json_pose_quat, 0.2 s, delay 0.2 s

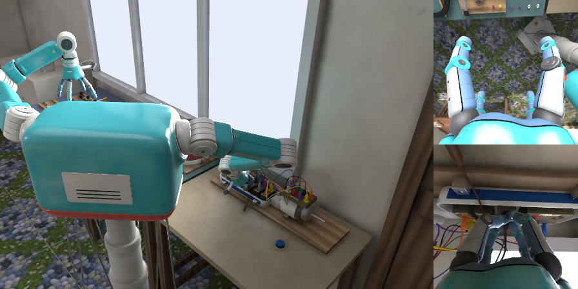R 393 -448 73, 45 -40 -80, 89 18 41, 2, tips 0 -2 120, 6 0 123, 0 14 120, -13 0 120. L 406 259 474, 1 0 -100, 0 -100 0, 126, tips 0 73 123, 73 0 123, 0 -73 123, -73 0 123. Base. Camera -930 -368 1046, 86 4 -50, 5 -100 2
{"right": {"position": [0.393, -0.448, 0.073], "rotation": [0.319, 0.640, 0.699, 0.003], "gripper": 0.002, "thumb": [0.000, -0.002, 0.120], "index": [0.006, 0.000, 0.123], "middle": [0.000, 0.014, 0.120], "ring": [-0.013, 0.000, 0.120]}, "left": {"position": [0.406, 0.259, 0.474], "rotation": [0.000, 1.000, 0.000, 0.003], "gripper": 0.126, "thumb": [0.000, 0.073, 0.123], "index": [0.073, 0.000, 0.123], "middle": [0.000, -0.073, 0.123], "ring": [-0.073, 0.000, 0.123]}, "base": [0.000, 0.000, 0.000]}

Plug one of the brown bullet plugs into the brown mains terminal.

{"right": {"position": [0.393, -0.448, 0.072], "rotation": [0.319, 0.641, 0.698, 0.003], "gripper": 0.011, "thumb": [0.000, -0.007, 0.120], "index": [0.011, 0.000, 0.123], "middle": [0.000, 0.019, 0.121], "ring": [-0.018, 0.000, 0.121]}}
